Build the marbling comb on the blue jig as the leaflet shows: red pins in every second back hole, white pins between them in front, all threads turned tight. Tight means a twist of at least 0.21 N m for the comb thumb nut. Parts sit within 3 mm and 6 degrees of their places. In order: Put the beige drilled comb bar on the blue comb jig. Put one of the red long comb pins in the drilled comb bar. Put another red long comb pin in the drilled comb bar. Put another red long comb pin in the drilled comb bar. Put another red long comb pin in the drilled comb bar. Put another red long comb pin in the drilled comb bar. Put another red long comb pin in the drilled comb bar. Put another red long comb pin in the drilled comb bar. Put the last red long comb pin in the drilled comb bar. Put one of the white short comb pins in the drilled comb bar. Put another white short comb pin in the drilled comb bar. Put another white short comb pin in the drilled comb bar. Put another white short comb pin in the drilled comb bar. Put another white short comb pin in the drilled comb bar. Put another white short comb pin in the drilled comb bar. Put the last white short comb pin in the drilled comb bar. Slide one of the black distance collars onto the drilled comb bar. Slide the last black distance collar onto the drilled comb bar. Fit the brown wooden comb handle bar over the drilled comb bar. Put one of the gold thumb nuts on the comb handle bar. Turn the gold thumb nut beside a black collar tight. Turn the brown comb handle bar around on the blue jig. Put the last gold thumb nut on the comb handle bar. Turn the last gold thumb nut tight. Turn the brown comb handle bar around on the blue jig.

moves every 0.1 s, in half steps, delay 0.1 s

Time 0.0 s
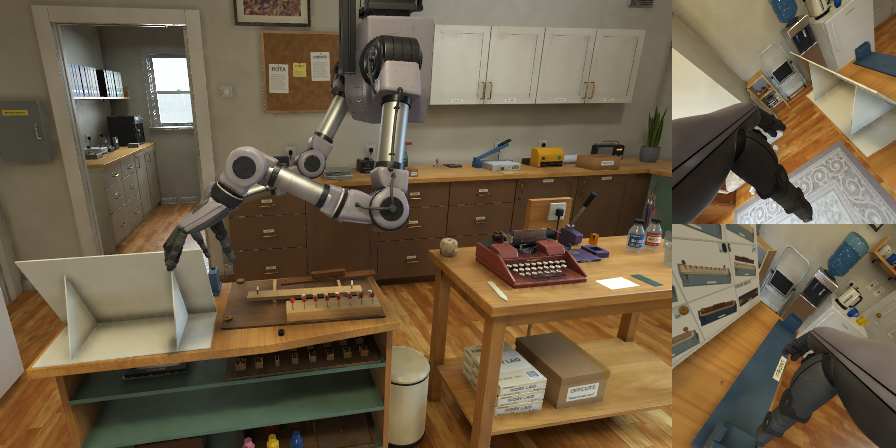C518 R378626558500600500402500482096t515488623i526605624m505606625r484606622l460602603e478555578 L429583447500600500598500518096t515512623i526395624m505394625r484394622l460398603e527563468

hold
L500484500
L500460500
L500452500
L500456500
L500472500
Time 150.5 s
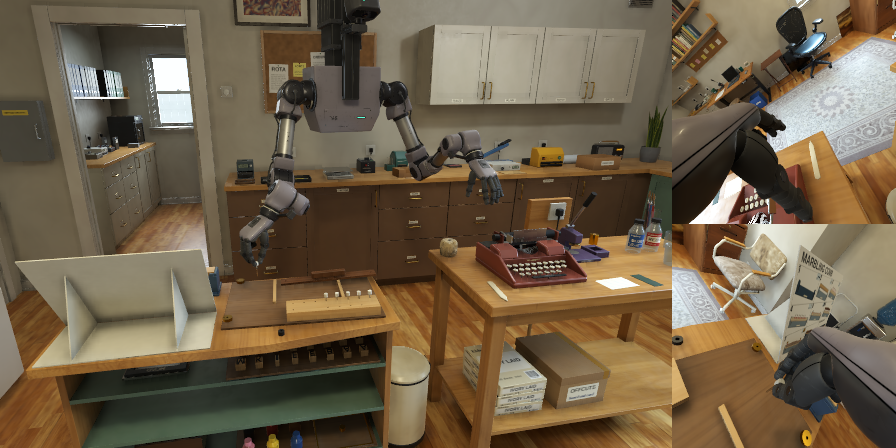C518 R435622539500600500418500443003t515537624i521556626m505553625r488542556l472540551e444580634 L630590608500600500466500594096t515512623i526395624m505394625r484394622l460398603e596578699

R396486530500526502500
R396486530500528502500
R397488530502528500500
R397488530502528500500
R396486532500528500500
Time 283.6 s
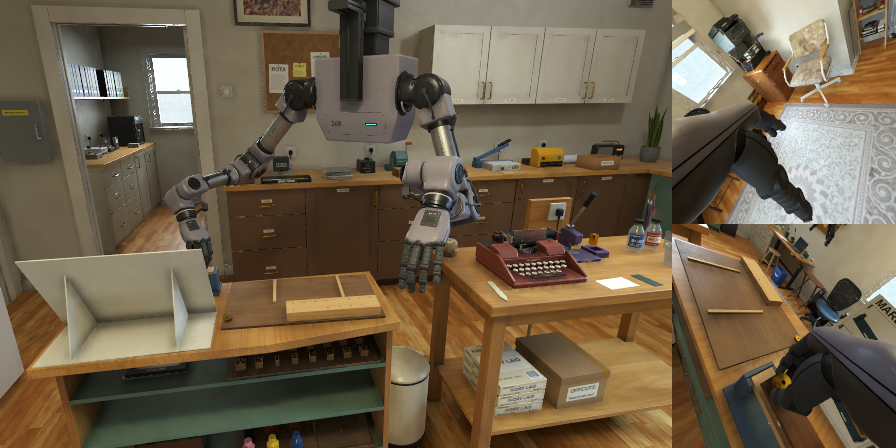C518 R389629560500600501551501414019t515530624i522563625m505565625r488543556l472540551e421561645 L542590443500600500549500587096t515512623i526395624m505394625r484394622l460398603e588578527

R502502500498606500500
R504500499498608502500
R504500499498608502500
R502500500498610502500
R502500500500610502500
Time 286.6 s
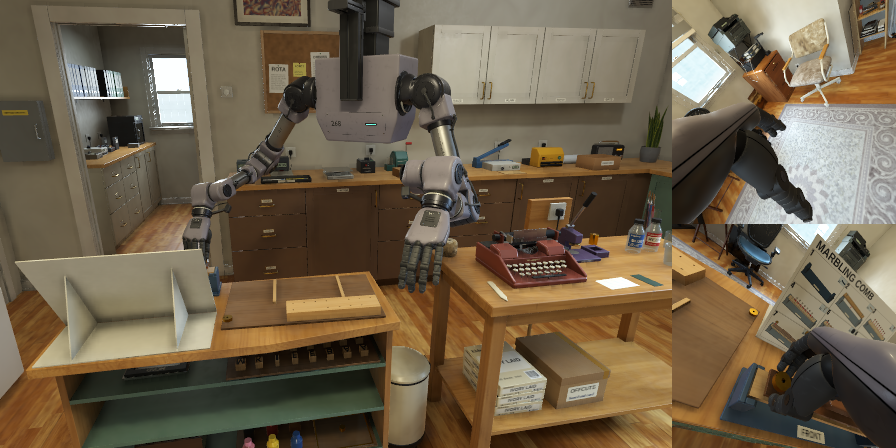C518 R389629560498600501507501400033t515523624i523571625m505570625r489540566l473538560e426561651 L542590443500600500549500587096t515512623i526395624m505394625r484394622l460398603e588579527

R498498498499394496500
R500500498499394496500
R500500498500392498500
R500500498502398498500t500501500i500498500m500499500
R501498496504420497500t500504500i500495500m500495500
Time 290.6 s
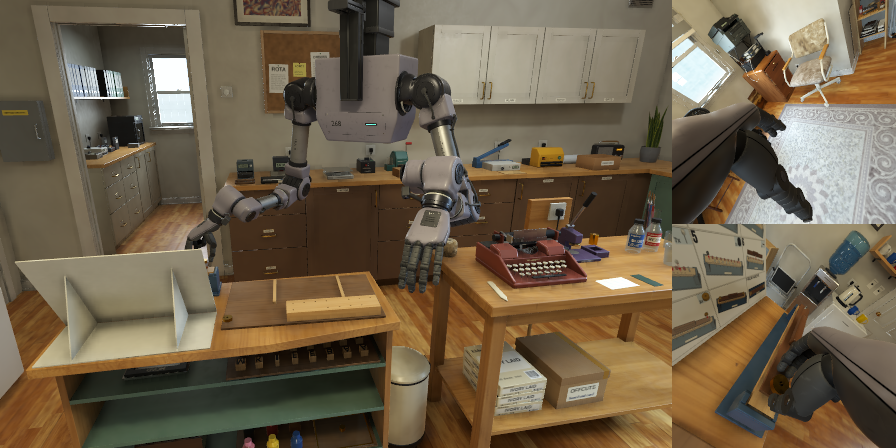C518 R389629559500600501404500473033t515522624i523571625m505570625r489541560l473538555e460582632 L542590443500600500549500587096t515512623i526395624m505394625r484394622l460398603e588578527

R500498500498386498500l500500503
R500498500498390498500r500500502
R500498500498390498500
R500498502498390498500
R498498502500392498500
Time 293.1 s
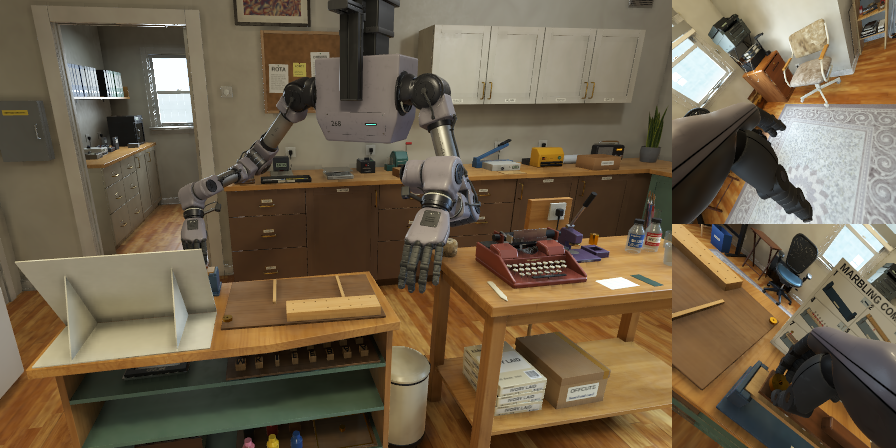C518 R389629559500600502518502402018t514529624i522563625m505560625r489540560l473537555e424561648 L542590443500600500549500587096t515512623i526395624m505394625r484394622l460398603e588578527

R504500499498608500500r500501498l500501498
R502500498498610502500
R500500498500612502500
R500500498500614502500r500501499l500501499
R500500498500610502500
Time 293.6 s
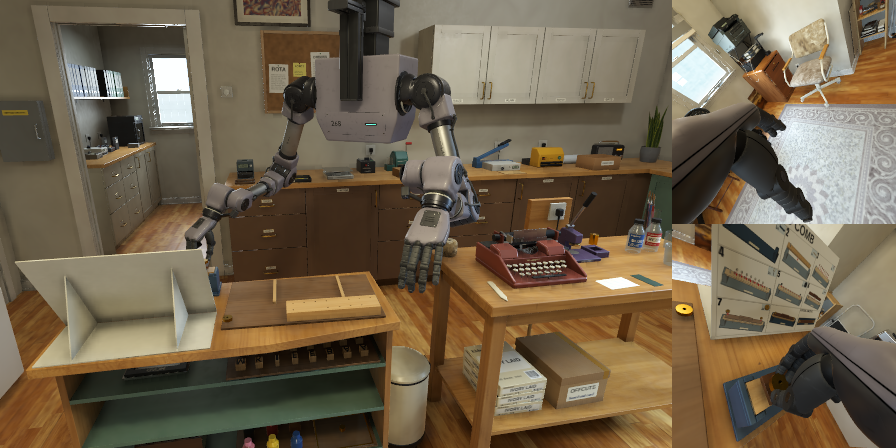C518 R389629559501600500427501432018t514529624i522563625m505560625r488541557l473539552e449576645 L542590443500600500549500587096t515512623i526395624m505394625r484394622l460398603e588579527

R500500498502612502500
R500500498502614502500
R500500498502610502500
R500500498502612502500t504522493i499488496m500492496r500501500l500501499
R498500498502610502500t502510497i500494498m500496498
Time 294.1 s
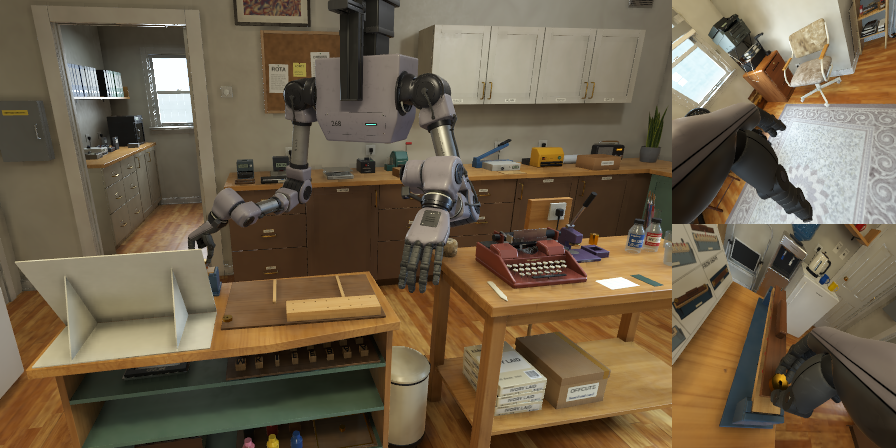C518 R389629559501600499404501527018t514528624i522563625m505560625r488542556l472540552e463585618 L542590443500600500549500587096t515512623i526395624m505394625r484394622l460398603e588579527

R498500498502610500500t500499500i500501500m500500501r500499500l500499500
R500500498502546500500m500501500r500499500l500499501
R500500498502458500500t501500500i500501500
R502500500502406500500t501500500i500501500m500500499
R500498500500392500500t500499500i500502500m500501500
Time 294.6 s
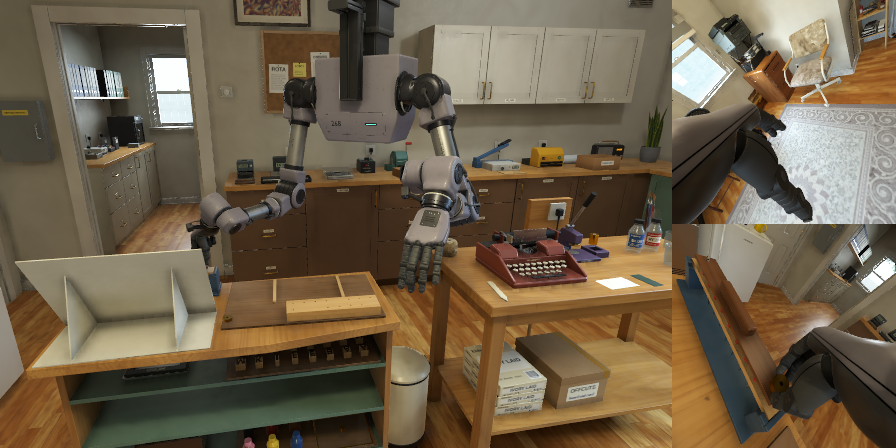C518 R389629559500600500428500569022t514526624i522564625m505562625r488542556l472539552e459585605 L542590443500600500549500587096t515512623i526395624m505394625r484394622l460398603e588579527

R500496498498388500500t500495500i501505500m500507500r500500502l500500501
R500494498498388500500i501506500m500510500r500499505l500499504
R502496500498390500500t501497500i500504500r500499505l500499505
R502498500498388500500t501501500i500501500m500503500r500499506l500499505
R500500502498390500500r500499505l500499504
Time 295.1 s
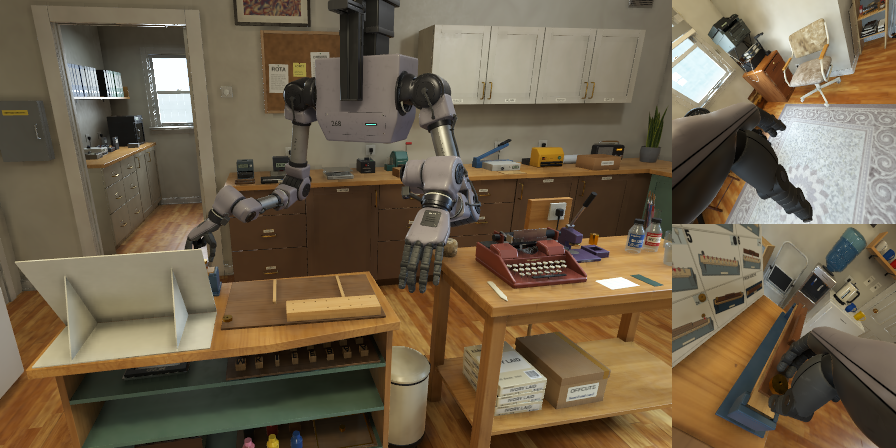C518 R389629559500600501403500475035t514522624i523571626m505571625r488541560l473538555e460583632 L542590443500600500549500587096t515512623i526395624m505394625r484394622l460398603e588578527

R500500500498392498500m500499500
R500500500499390496500r500500502
R500498502499390496500r500500501
R500498502498394498500
R500498502500396498500
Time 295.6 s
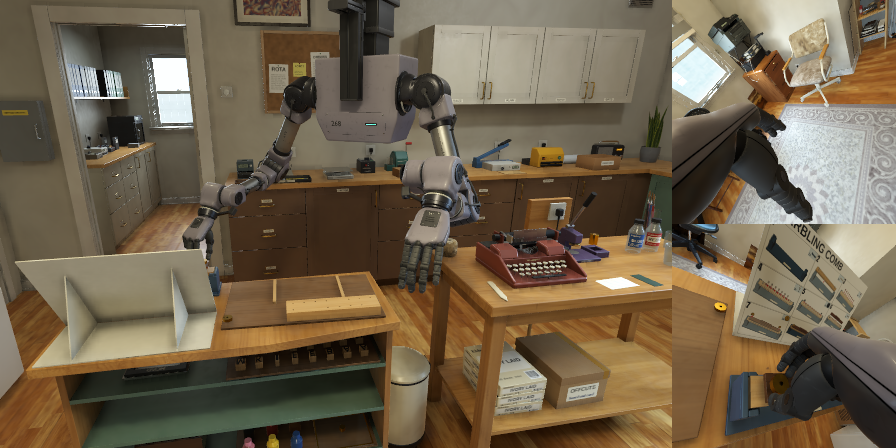C518 R389629559499600501471501404033t515523624i523571625m505571625r489540566l473538559e435567651 L542590443500600500549500587096t515512623i526395624m505394625r484394622l460398603e588579527

R500500502501392496500
R498498500499390496500
R500496500499390496500
R502500500501390496500i500499500
R500502500501390496500t500503500i500496500m500497500
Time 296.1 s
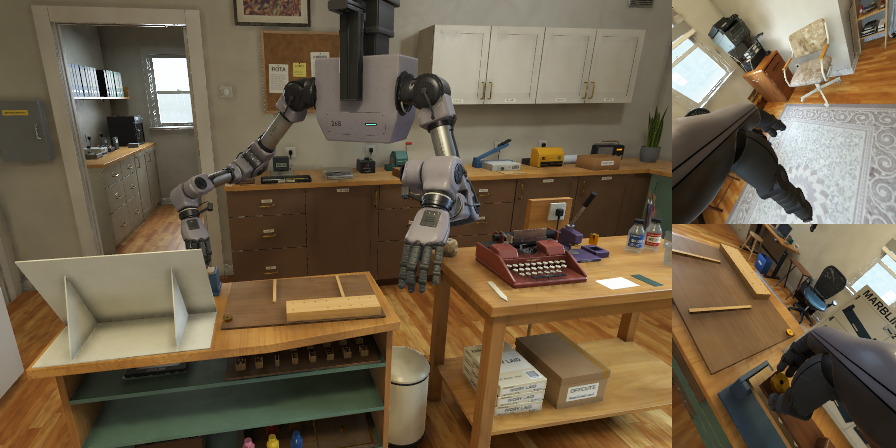C518 R389629560498600500564501423033t515523624i523571625m505571625r489540566l473538559e419563639 L542590443500600500549500587096t515512623i526395624m505394625r484394622l460398603e588579527

R500502500504390497500t500504500i499495500m500496500
R502498500504418497500t500504500i499495500m500496500
R504498497504462497500t500504500i499494500m500496500
Rt500499500i499494500m500496500
Ri499494500m500496500
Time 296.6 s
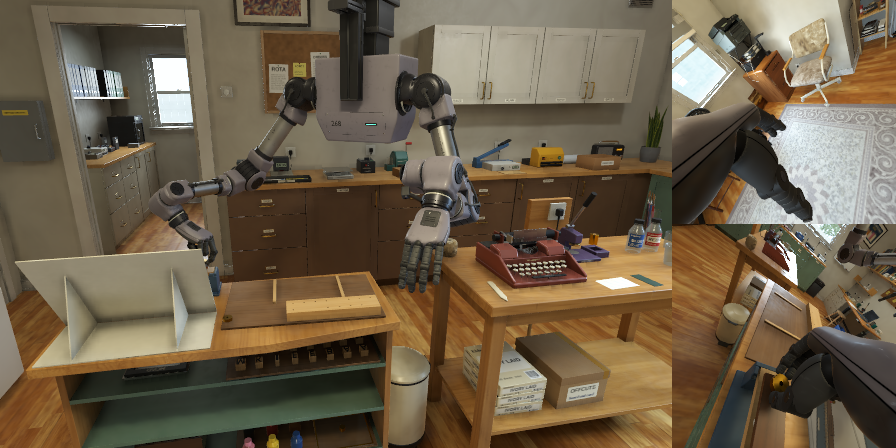C518 R389629559500600499600500490024t516526624i522564626m505566625r489540566l473538559e421570614 L542590443500600500549500587096t515512623i526395624m505394625r484394622l460398603e588579527

Ri500499499m500496500
Rm500495500
R498500500500510500500m500498500
R498500500500550500500t500511498i499492498m500497498r500500499
R498500500500590500500t501518495i499488497m500494496r500500497l500500497
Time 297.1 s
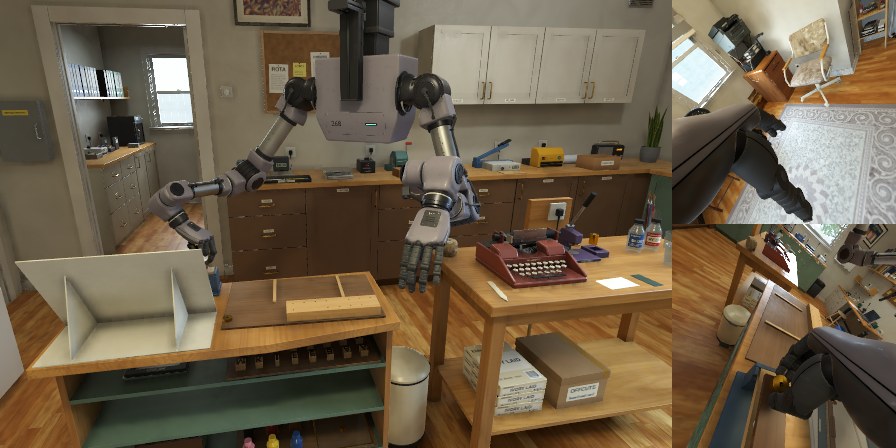C518 R389629559500600500599500488023t515524624i522563625m505562626r489540566l473538559e421570614 L542590443500600500549500587096t515512623i526395624m505394625r484394622l460398603e588579527

R498500502500608500500t502521494i499487497m500491496
R500500500500612500500t503521493i499486495m500489495r500500497
R500500498498610500500t503523493i499485495m500487495r500500497l500500498
R498500498498612500500m500488495l500500498
R498500500498608500500t503524492r500500497l500500498
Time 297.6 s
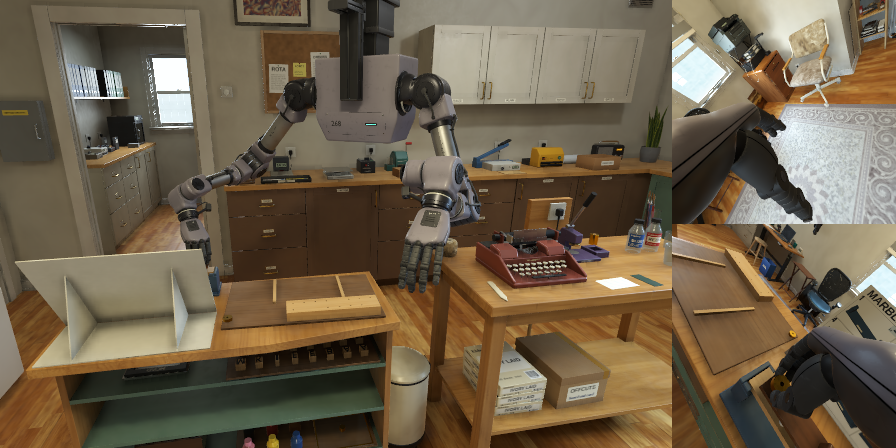C518 R389630559500600502550501413019t515527624i522561625m505562625r489540562l473538556e420562642 L542590443500600500549500587096t515512623i526395624m505394625r484394622l460398603e588578527

R500500500498608502500m500489495r500501497l500501498
R500500500498608502500
R500500500498610502500
R500500500498612502500t504524492r500501498l500501498
R500500500500612502500
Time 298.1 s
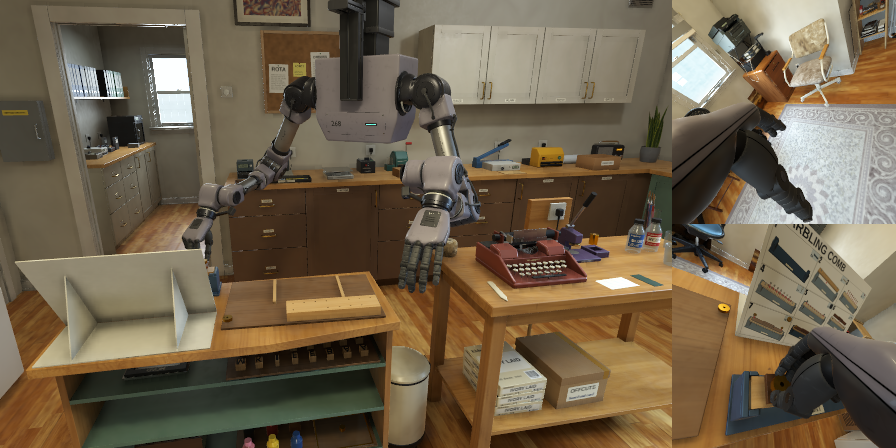C518 R389630559501600501455501411019t514528624i522561626m505562625r488541558l473538553e439570650 L542590443500600500549500587096t515512623i526395624m505394625r484394622l460398603e588579527

R500500500500610502500
R500500500502610502500
R500500500502612502500
R500500500502614502500
R500500500502612502500
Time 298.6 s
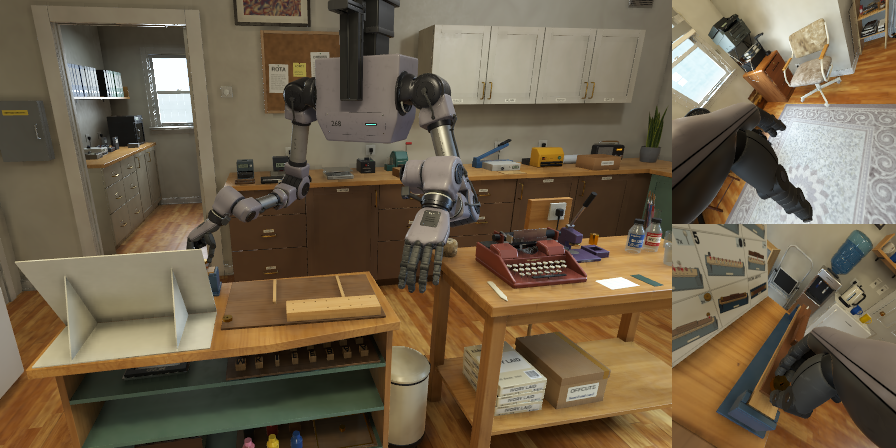C518 R389630559501600499400501492019t515527624i522560626m505561625r488542556l472539551e461584628 L542590443500600500549500587096t515512623i526395624m505394625r484394622l460398603e588579527

R500500500502612502500t502518494i499489496m500492496r500501500l500501499
R500500500502612500500t501506499i500496499m500497499l500501500
R500500500502596500500t501500500i500501500m500501500r500499500l500499500
R502500498502520500500t501500500r500499500l500499501
R502500498502440500500t501500500i500501500m500501500
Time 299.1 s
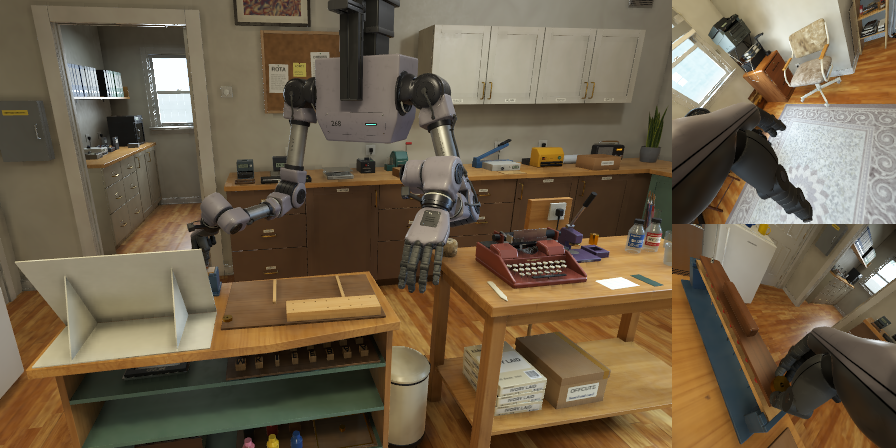C518 R388630559500600499437501578021t514526624i522561626m505562625r488542556l472540551e457584602 L542590443500600500549500587096t515512623i526395624m505394625r484394622l460398603e588579527

R505500503502400500500t500499500i500501500
R502496502502390500500t499497500i500503500m500503500
R500496500500388500500t499495500i501508500m500507500r500499503l500499502
R500496498498390500500t500496500i501509499r500499505l500499504
R502496500498390500500t500499500i501506499r500499507l500499505
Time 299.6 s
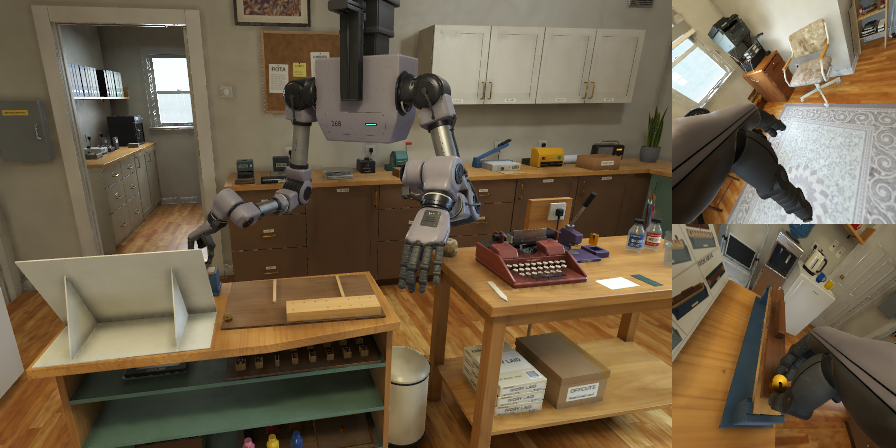C518 R389629559500600501401500510028t515523624i522566626m505566625r488541557l473539552e463585622 L542590443500600500549500587096t515512623i526395624m505394625r484394622l460398603e588578527

R502498500498388500500t500502500i500501500r500499506l500499505
R500498500498388498500r500500504
R500498500498388498500r500500503l500500502
R500498500498390498500
R502498500498390498500l500500501
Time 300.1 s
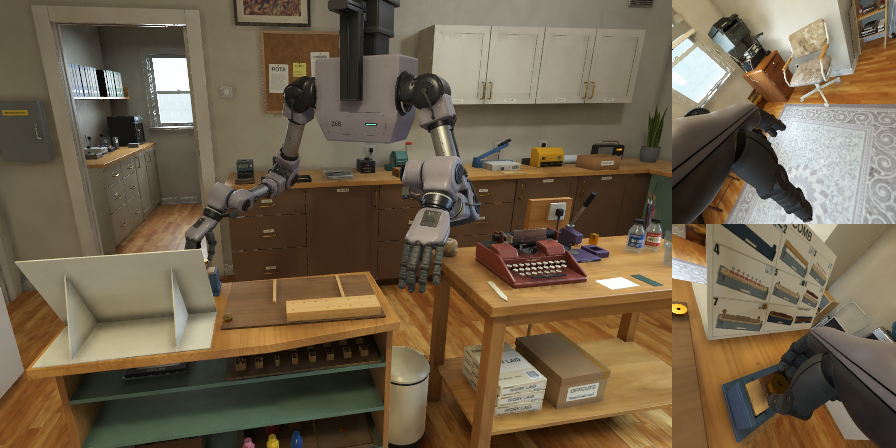C518 R389629559499600501439501420033t515523624i523571626m505570625r489540565l473537559e446573647 L542590443500600500549500587096t515512623i526395624m505394625r484394622l460398603e588578527

R500498502499394496500
R498498502499394496500
R498496500499392496500
R500496498499390496500
R502498498499390496500
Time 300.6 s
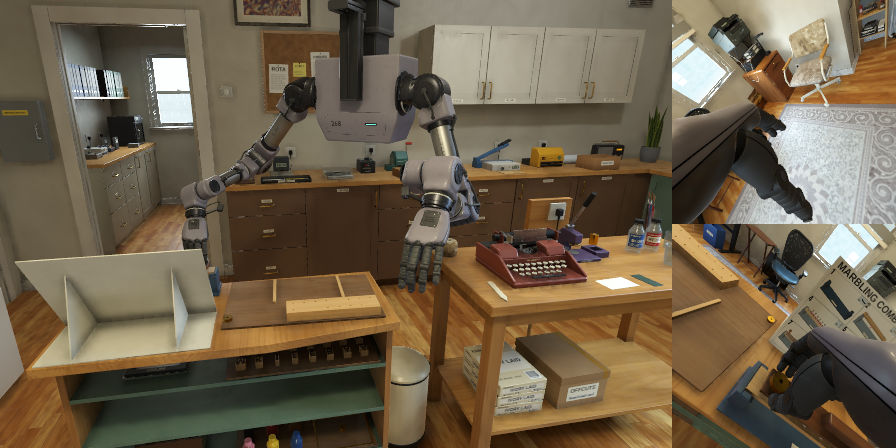C518 R389629560499600501534502406033t515523624i523571626m505570625r489540566l473537559e422561646 L542590443500600500549500587096t515512623i526395624m505394625r484394622l460398603e588579527

R502500500500388498500t500502500i500498500m500499500
R500502500500388498500t500505500i499494500m500495500
R500502500502394498500t500505500
R502498498504430497500t500505500i499494500m500495500
R502498500504470497500t500504500i500499500m500498500
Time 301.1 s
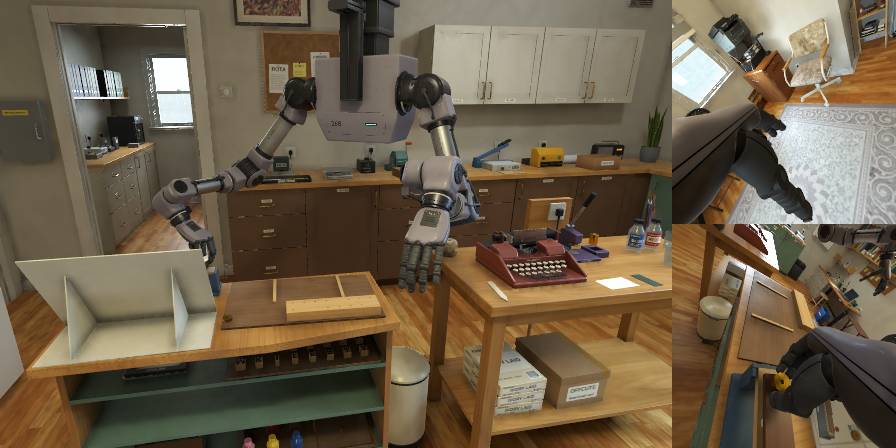C518 R389630559499600499597500478025t515527624i522567626m505567625r489540566l473537560e420569618 L542590443500600500549500587096t515512623i526395624m505394625r484394622l460398603e588579527

Rt500504499i500497499m500499499
R500498500502500500500t501514496i499493498m500495498r500500498l500501498
Rt502522492i499488496m500490496r500500497l500500497
Rt503525491i499487496m500489496
R500500498500524500500t503525491i499487496m500488495r500500497l500500498
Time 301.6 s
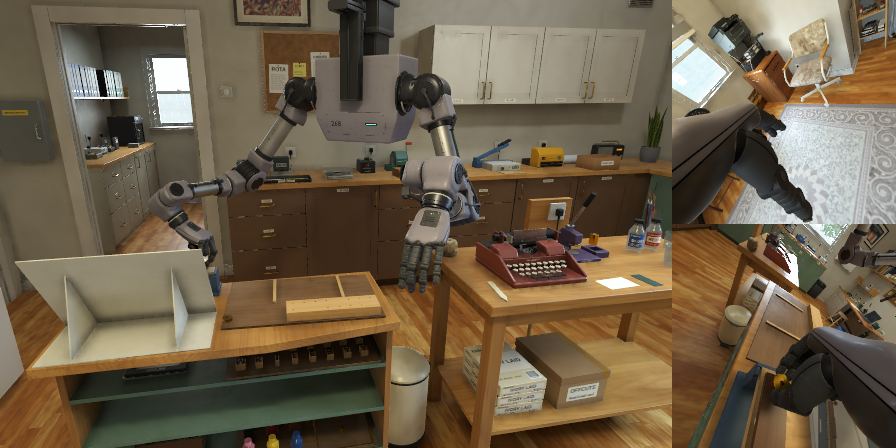C518 R389630559500600500600500490020t515529624i522563625m505564625r489540564l473538558e421570613 L542590443500600500549500587096t515512623i526395624m505394625r484394622l460398603e588579527

R502500498500568502500i499487496r500500497l500500498
R502502500500598502500l500500498
R500502500498610500500t502524491r500500497l500500498
R500500498498610500500
R500500498498612500500r500501497l500501498
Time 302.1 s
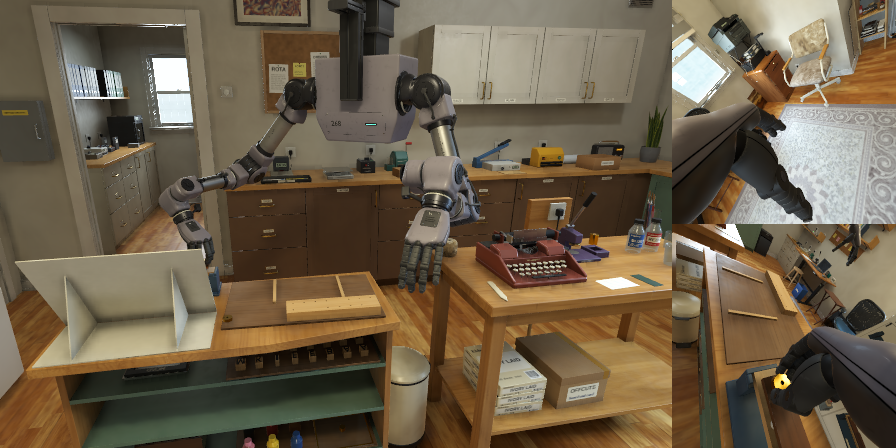C518 R389630559499600501575501434018t515530624i522563625m505564624r489540560l473538555e419565633 L542590443500600500549500587096t515512623i526395624m505394625r484394622l460398603e588578527

R500500498496608501500
R500500498496606501500
R500500498498606502500r500501498l500501498
R500500498498606502500
R500500498498608502500
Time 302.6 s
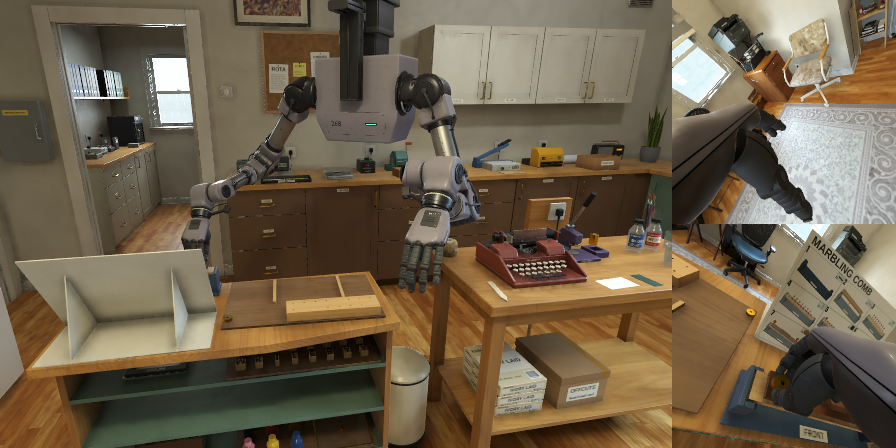C518 R389630559501600501484501401018t514530624i522563625m505564625r488541557l473539552e431565651 L542590443500600500549500587096t515512623i526395624m505394625r484394622l460398603e588578527

R498500498500612502500
R498500498503610504500
R498500500503612504500
R498500500502612502500
R498500500502612502500
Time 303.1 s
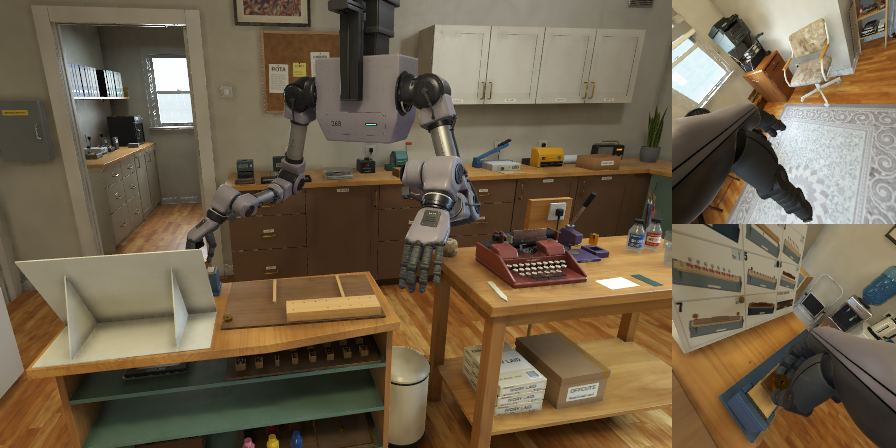C518 R389630559501600499408501460018t514530624i522562625m505564625r488542556l472539551e457581637 L542590443500600500549500587096t515512623i526395624m505394625r484394622l460398603e588579527

R500500500502612502500
R500500500504610501500t505525491r500501500l500501500
R500500500504610499500t502514496i499493498m500493498
R500500502502610500500t500501500i500499500m500499500r500499500l500499500
R502500502502572500500t499500500i500501500m500501500r500499500l500499500
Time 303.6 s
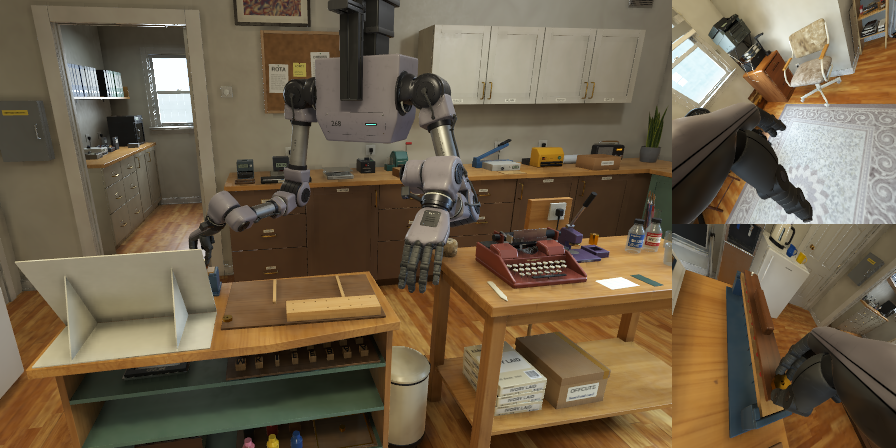C518 R389630559500600499418501557019t515530624i522563625m505564625r488543556l472540551e461585609 L542590443500600500549500587096t515512623i526395624m505394625r484394622l460398603e588579527

R502500500504484499500t500499500
R502500502504418499500i500501500m500501500
R503498504502392500500i500501500m500501500
R500496502500390500500t499497500i500504500m500504500
R500496500500388500500t500495499i501506499m500505500r500499504l500499504
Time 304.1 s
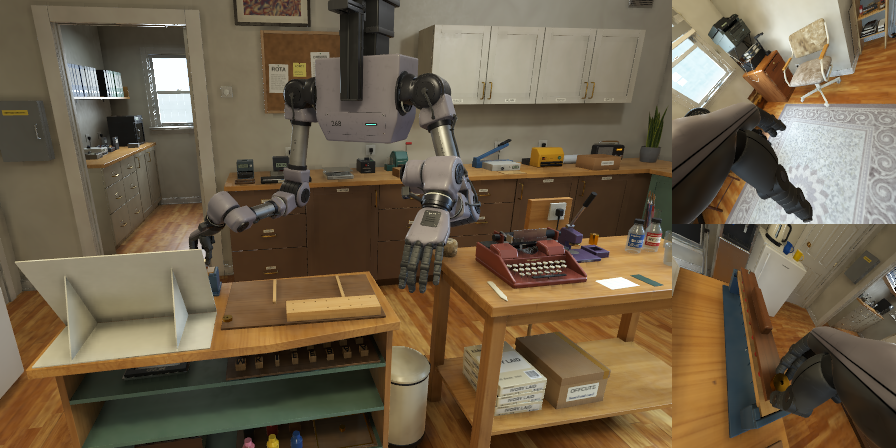C518 R389630559501600500409500542024t514527625i522565626m505566625r488542556l472539551e462585613 L542590443500600500549500587096t515512623i526395624m505394625r484394622l460398603e588579527

R502496500498386500500i501506499m500503500r500499507
R502498500498388500500t501498500i500503500r500499508l500498505
R500498500498388500500r500499506l500499505
R500498500498386500500i500499500l500500504
R500498500498388500500t500501500i500499500r500500502
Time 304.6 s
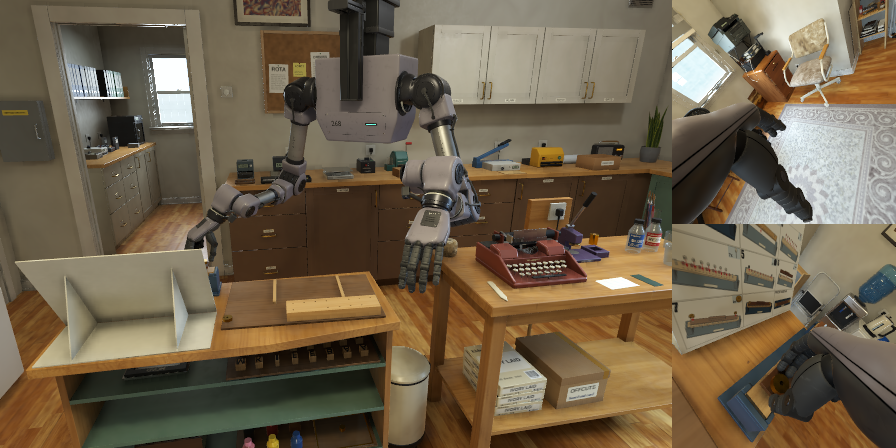C518 R389629559500600501417501445033t515522624i523571625m505570625r489540564l473537557e454579640 L542590443500600500549500587096t515512623i526395624m505394625r484394622l460398603e588578527

R500498502498388498500
R500498500498388498500
R498498502500392498500
R500498500500394498500
R500496500500392498500
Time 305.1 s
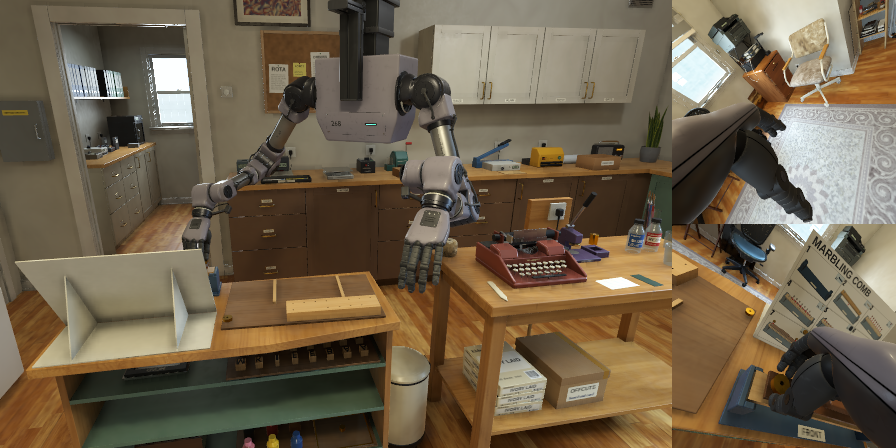C518 R389629559499600501503501400032t515523624i523571625m505570625r489540566l473538559e427563651 L542590443500600500549500587096t515512623i526395624m505394625r484394622l460398603e588579527

R498496500499388496500
R498498500499390496500
R500502498500386498500t500502500i500498500m500498500
R502502498502386498500t500504500i500495500m500496500
R502500498502402498500t500504500m500496500
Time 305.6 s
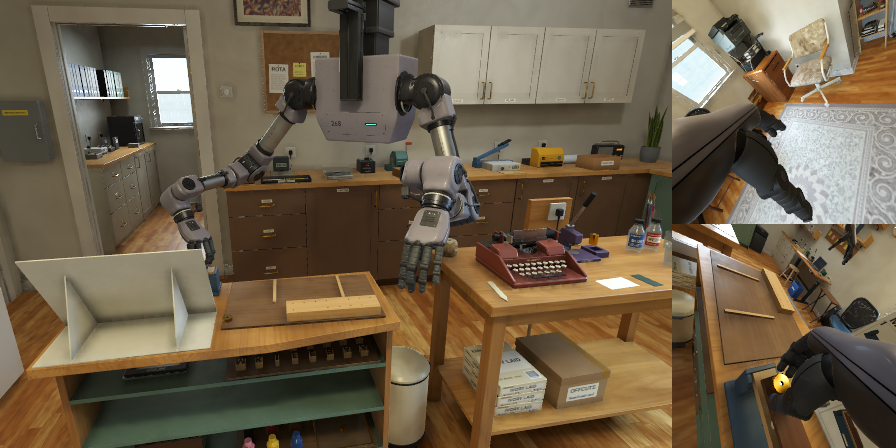C518 R389630560499600499585501448032t515523624i523570625m505570625r489540566l473538559e419566629 L542590443500600500549500587096t515512623i526395624m505394625r484394622l460398603e588579527

R500498500502446498500t500504500i500495500m500496500
R500500502504482499500t500499500i500495500m500496500
Ri500495500m500496500
Ri500495500m500501500
R500500500500516500500t501504499i500499499m500499499
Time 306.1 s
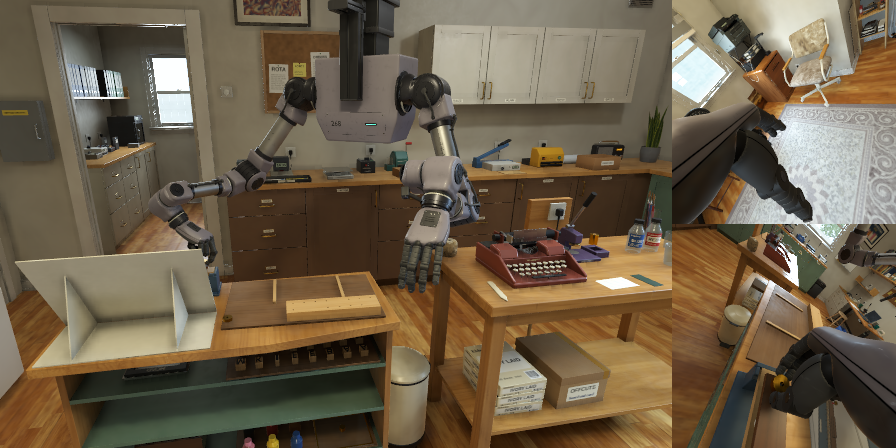C518 R389630559500600500600500490023t515525624i522562626m505563625r489540566l473538559e421570613 L542590443500600500549500587096t515512623i526395624m505394625r484394622l460398603e588579527

R498500500500554500500t501512497i500496498m500496498r500500498l500500498
R498502500500588502500t501515497i500495498m500494498r500500497
R498500500498604500500t501515497i499492498m500493498l500500497
R500500500498604500500t502516496i499490497m500491497r500500497
R500500498498604500500t502519494i499489496m500490496r500500497l500500498
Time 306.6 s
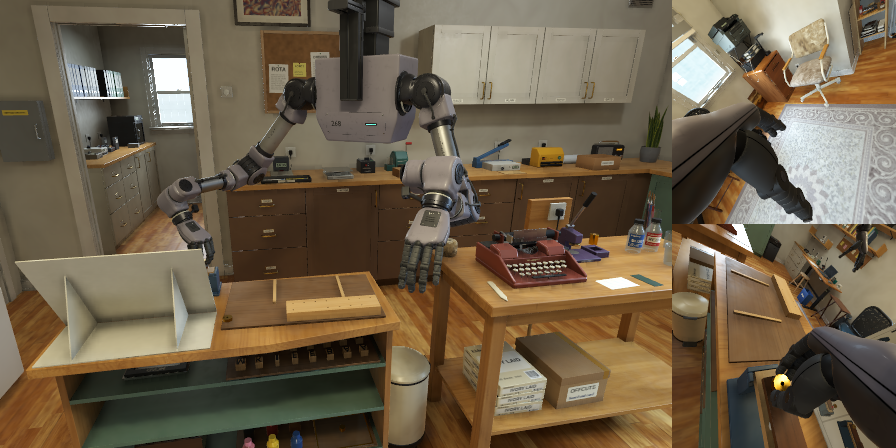C518 R389630559500600501580501440020t515528624i522563625m505564625r489540563l473538557e419566630 L542590443500600500549500587096t515512623i526395624m505394625r484394622l460398603e588578527

R500500498498602500500t502521493i499487495m500488495l500500498
R498500500498604500500t503524491i499487495r500500497l500500498
R498500500498602502500t503525491i499486495m500487494l500501498
R500500498498602502500r500501497l500501498
R500500498498604502500l500501498
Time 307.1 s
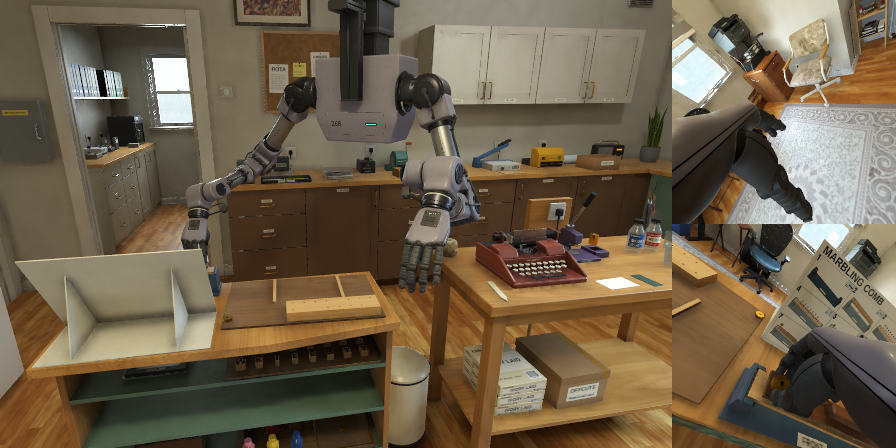C518 R389630559501600501497501400019t515529624i522562625m505563625r489540559l473538554e428563651 L542590443500600500549500587096t515512623i526395624m505394625r484394622l460398603e588578527

R500500498498604502500
R500500498500604502500r500501499l500501499
R498500498500604502500
R498500500501606504500
R500500500503602504500r500501499l500501499
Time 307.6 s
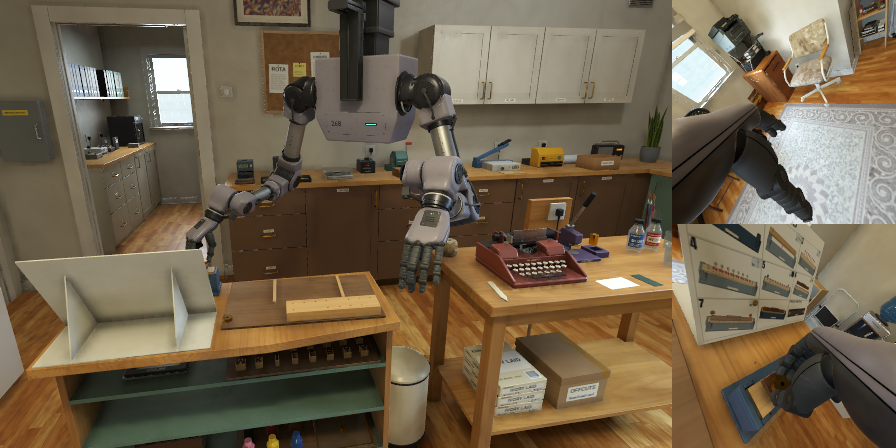C518 R389630559501600499417501445019t514529624i522561625m505563624r488542557l472539552e453578641 L542590443500600500549500587096t515512623i526395624m505394625r484394622l460398603e588579527

R500500500502604502500
R500500500502604500500
R500500500502606500500t502516495i499492497m500492497
R500500500504604499500t500503500i500499500m500499500
R500500500504572499500t500499500i500501500m500501500
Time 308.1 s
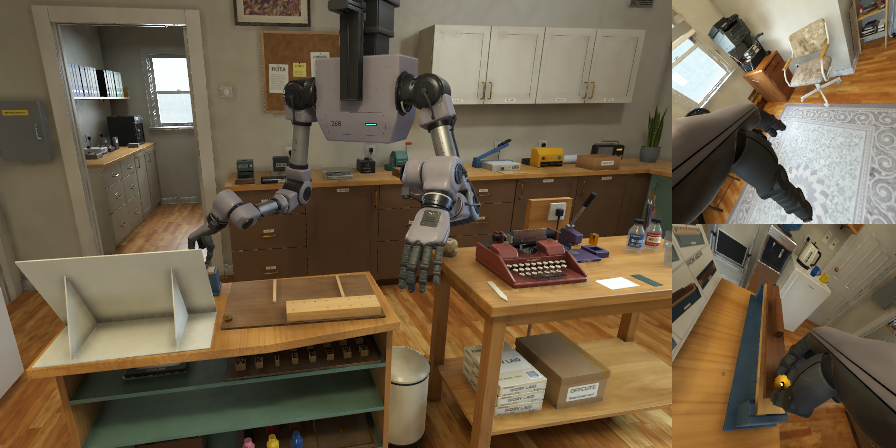C518 R389630559500600499406501535019t514529624i522561625m505563624r488543556l472540551e463585615 L542590443500600500549500587096t515512623i526395624m505394625r484394622l460398603e588579527

R502500500502496500500
R502500502502428500500t501500500i500501500m500501500
R503498504502400500500i500501500
R500496500500396500500t500497500i500504500m500504500
R500496500500394500500t500496499i501507500m500505500r500498504l500498504
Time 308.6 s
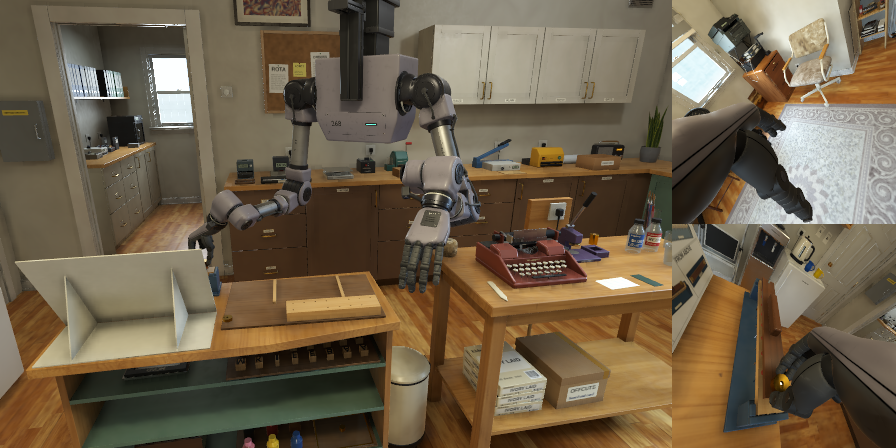C518 R389630559501600500401501513024t515526625i522564625m505565625r488543556l472540551e462584624 L542590443500600500549500587096t515512623i526395624m505394625r484394622l460398603e588578527

R502496502500396500500r500499505l501497505
R502498500498396500500t500499500i500503500r500499505l501498506
R500498500498396500500r500499506l500499505
R500498500498394498500
R500498500498396498500r500499504l500500502
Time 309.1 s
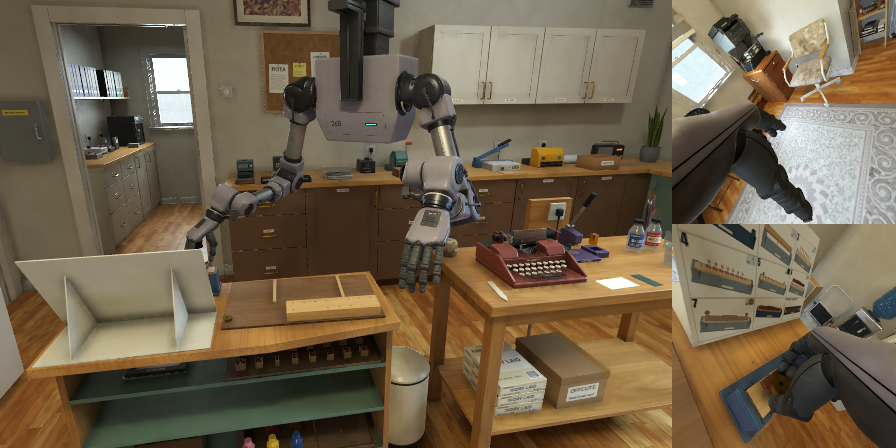C518 R389629559500600501425501434033t515522624i523570625m505570625r489541562l473538557e451577644 L542590443500600500549500587096t515512623i526395624m505394625r484394622l460398603e588578527

R500498500498396498500
R500498502500396498500
R500498502500394498500
R500498500498396498500
R500496500498394498500
